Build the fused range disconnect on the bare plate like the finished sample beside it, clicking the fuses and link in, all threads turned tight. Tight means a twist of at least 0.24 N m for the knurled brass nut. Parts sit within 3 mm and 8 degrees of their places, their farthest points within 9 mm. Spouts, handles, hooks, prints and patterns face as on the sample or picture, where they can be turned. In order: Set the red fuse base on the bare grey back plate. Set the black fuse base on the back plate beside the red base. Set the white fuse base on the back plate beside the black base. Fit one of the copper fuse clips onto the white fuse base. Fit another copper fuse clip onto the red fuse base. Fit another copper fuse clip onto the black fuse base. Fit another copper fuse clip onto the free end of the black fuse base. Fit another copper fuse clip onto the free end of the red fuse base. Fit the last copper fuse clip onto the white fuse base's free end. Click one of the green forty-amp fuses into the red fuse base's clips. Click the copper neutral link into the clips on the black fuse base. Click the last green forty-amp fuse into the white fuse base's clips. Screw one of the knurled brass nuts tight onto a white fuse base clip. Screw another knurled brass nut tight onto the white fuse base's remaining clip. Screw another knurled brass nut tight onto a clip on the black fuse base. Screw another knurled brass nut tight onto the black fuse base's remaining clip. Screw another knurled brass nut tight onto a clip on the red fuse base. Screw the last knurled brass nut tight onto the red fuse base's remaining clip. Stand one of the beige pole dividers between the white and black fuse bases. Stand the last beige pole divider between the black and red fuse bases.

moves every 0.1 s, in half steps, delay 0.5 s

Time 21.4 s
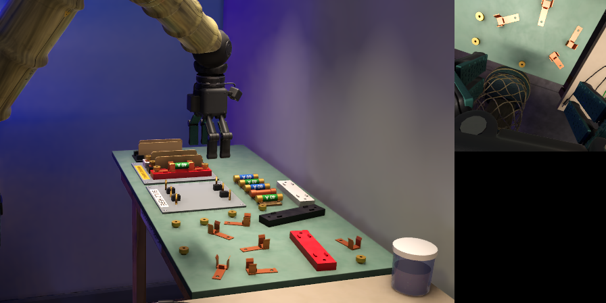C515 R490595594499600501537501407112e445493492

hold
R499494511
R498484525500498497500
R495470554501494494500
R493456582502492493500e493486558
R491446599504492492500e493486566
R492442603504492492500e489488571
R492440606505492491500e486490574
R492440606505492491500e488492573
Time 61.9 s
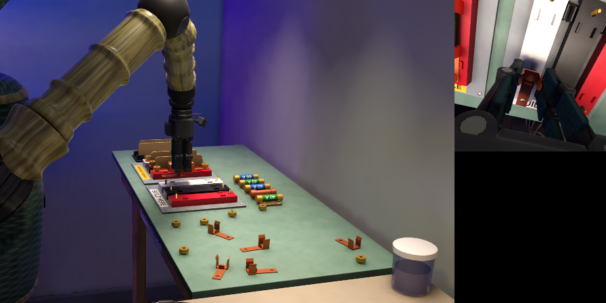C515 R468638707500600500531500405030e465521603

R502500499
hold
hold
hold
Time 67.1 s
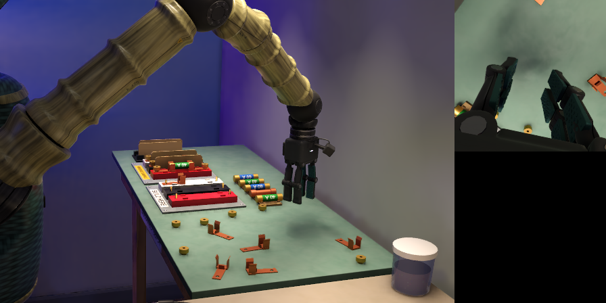C515 R556633629499600500428500431047e488513553

R543542461499514498500
R523538481500510497500e519526495
R509530492e513518497
R500516497500502500500
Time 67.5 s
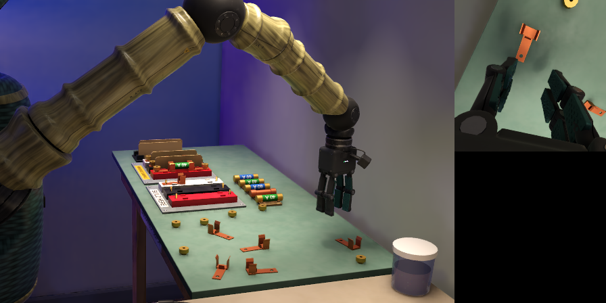C515 R575636613499600500416500446047e494518546

hold
hold
hold
R500500500
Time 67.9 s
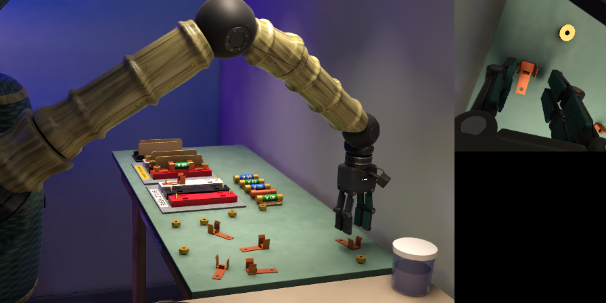C515 R579643609500600500413500451047e499524545

hold
hold
R498500501
hold
hold
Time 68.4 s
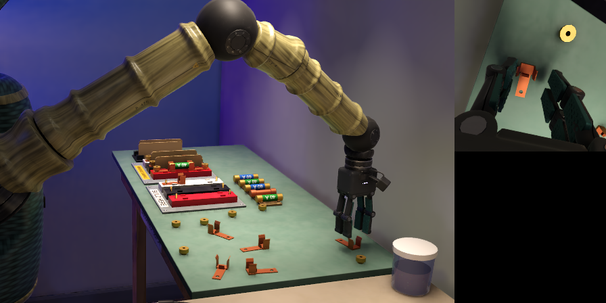C515 R579644609500600500412500452047e499524545

hold
R504508502500496500500
R510518502500492500500
R508526504
R504524502500498500480
R500514500
R498506501
hold
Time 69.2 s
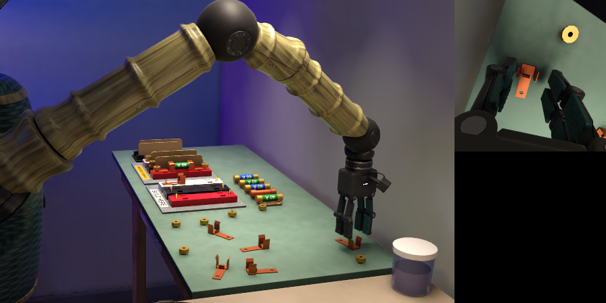C515 R580646609500600500414500449047e500526545

hold
hold
R500502500500500500496
hold
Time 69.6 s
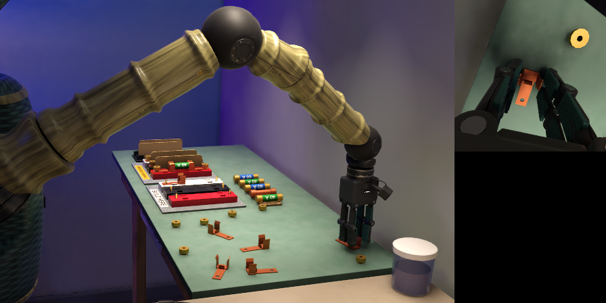C515 R581649609500600500414500449030e501528546

hold
R498484501500498500500
R494462505500494500500
R471438519500488500500
R447428534500480500500e468450493
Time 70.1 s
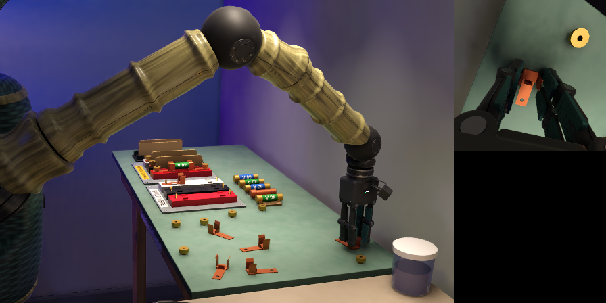C515 R581649609499600500414499449030e501528546

R422444550499474498500e463450500
R408468561500470500500e465458511
R400488568498466501500e469466518
R397494567500462503500
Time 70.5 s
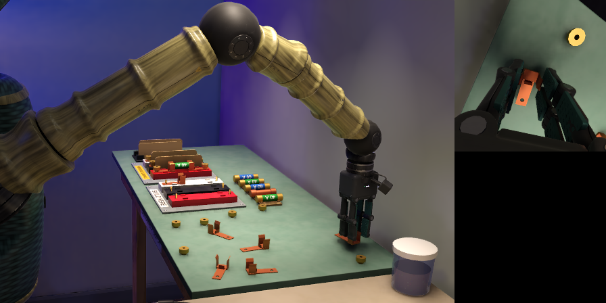C515 R577640612500600500418500443030e498523546

R397500567500460503500
R399500566501458502500e478484524
R399500566501458502500e481486521
R399500566500458500500e482490525
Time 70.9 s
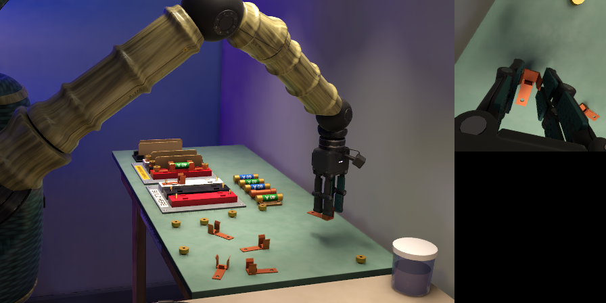C515 R557634625501600499434500425030e490513548

R399500566498458501500e483492530
R397502567500456503500e483494533
R399500569501458502500e483496535
R399500566501460502500e481498537
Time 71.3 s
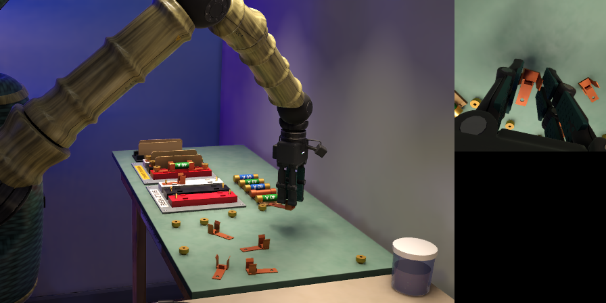C515 R534634639500600500461500408030e485509553

R399500566500462500500e482500541
R399500566500464500500
R400500565500466503500
R405500561500470503500
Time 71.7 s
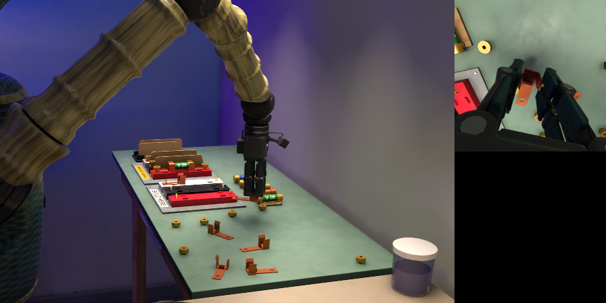C515 R515634652500600500488500401030e481507561

R419506552501478502500e481506542
R437512543500484500500e488510536
R461518525500488500500e496512527
R482520513501494502500e500510516
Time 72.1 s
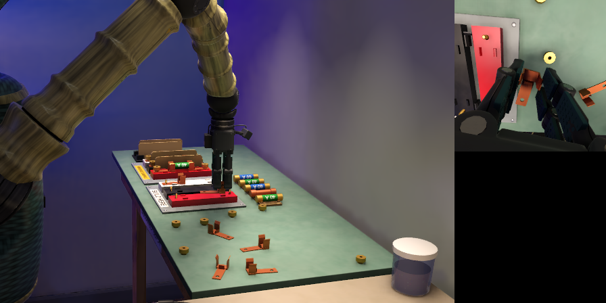C515 R490634668500600500519500402030e475507571

R493514504e502506506
Re501502502
hold
hold
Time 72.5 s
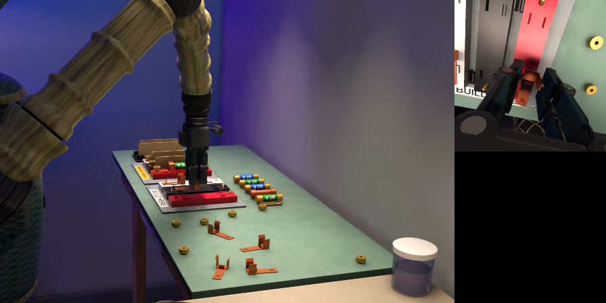C515 R479636676501600499530499405030e472508579

R500500500500498500500
R500502500
R499504498
R497508500
R498508501
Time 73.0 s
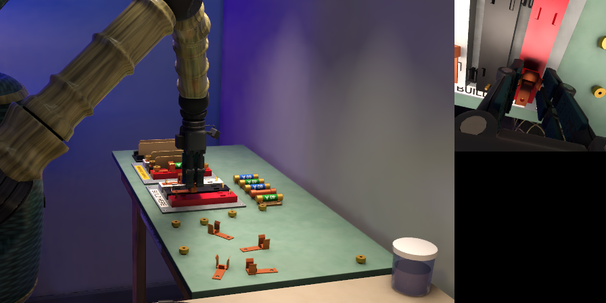C515 R478638676500600500531500405030e472509580

R500508500
R500498500
R500494500
hold
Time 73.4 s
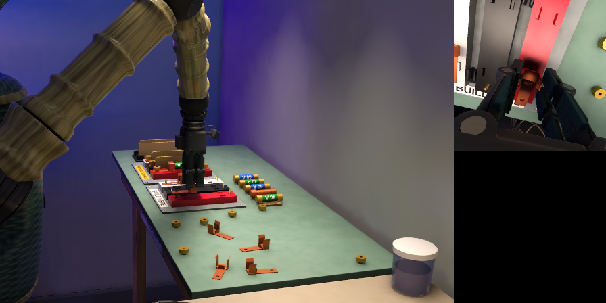C515 R478639676500600500531500405030e472510581

hold
hold
hold
R500494500
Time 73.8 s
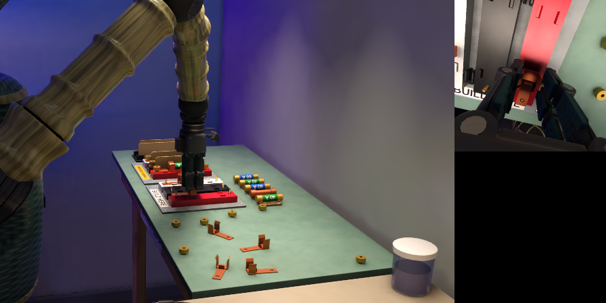C515 R478639676500600500531500405030e472510581

R500488500
hold
hold
hold
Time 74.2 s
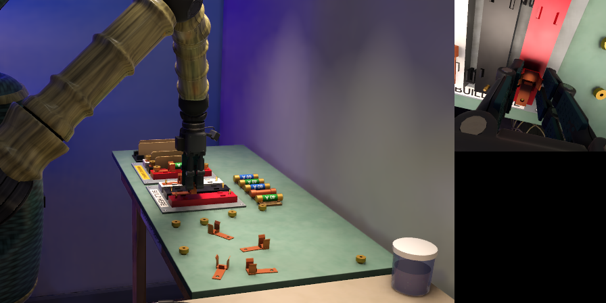C515 R478639676500600500531500405030e472510581

hold
R500502500
R500504500
R500508500
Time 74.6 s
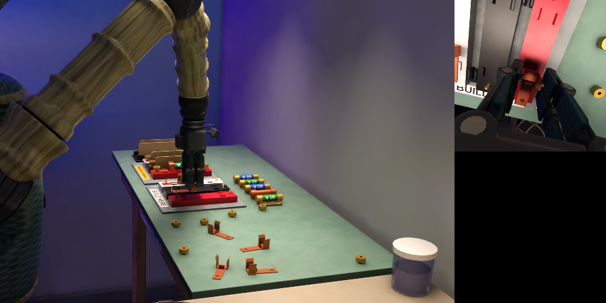C515 R478638676500600500531500405030e472509580

R500508500
R499508498
R499508498
R500510500
R501508502
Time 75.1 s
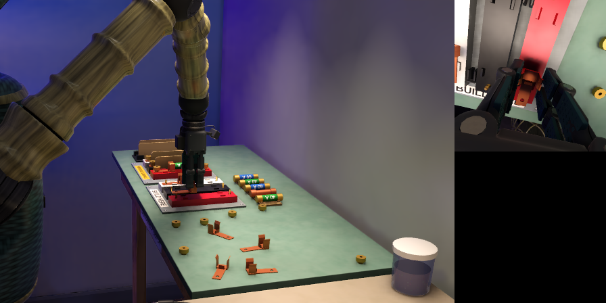C515 R478639676500600500531500405030e472510581

R500508500
R500508500
R500508500
R500508500
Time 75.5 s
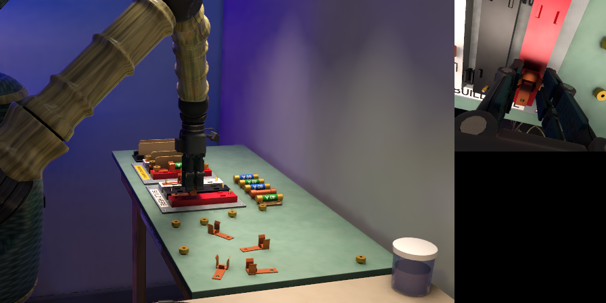C515 R478641676500600500531500405030e472510582

R500500500
hold
hold
hold
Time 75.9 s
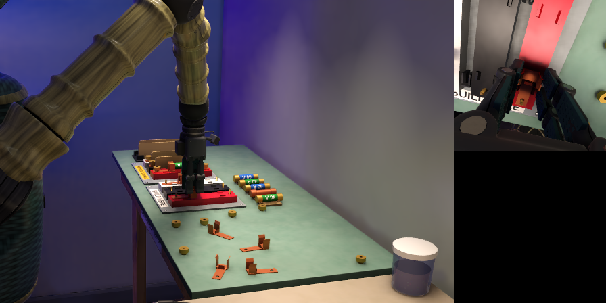C515 R478642676500600500531500405030e472511582

hold
hold
R498500501500500500510
hold
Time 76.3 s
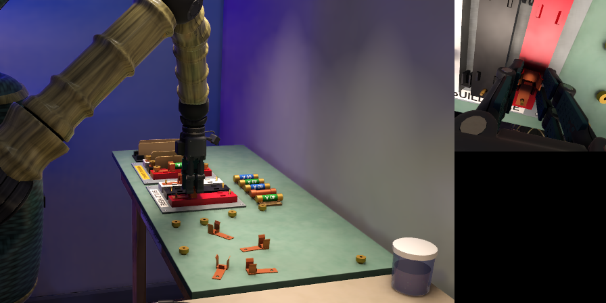C515 R478642676500600500531500405030e472511582

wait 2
R499498498
R499484498
R503466497500500500507
R519454473
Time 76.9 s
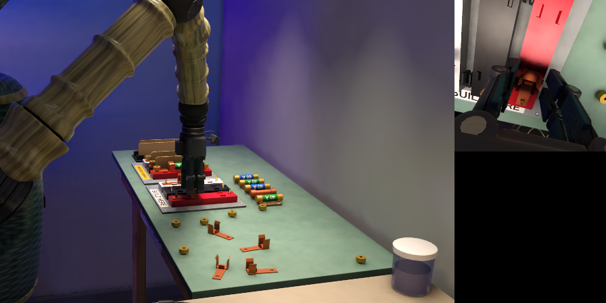C515 R478642676500600500531500405040e472511582

R540454438500498500500e516474429
R558468413500496500500e528478412
R566488401e534486409
R568500397498496501500e534492409
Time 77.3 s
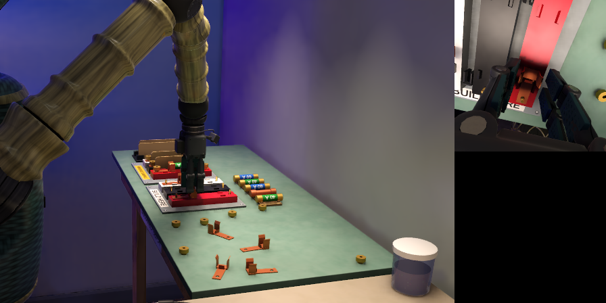C515 R478639676500600500531500405041e471509581

R569500395e531496406
R568498397499496498500e527500407
R568498397499494498500e524502407
R569500395e522504408
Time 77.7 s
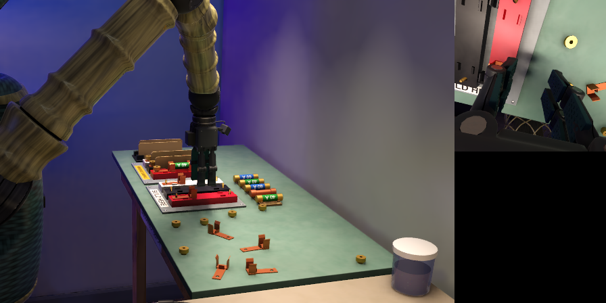C515 R489632659500600501533501406047e476504563

R568502397497496500500e521508410
R567508400e519512414
R564518402500496500500e517518421
R553532420e518520443
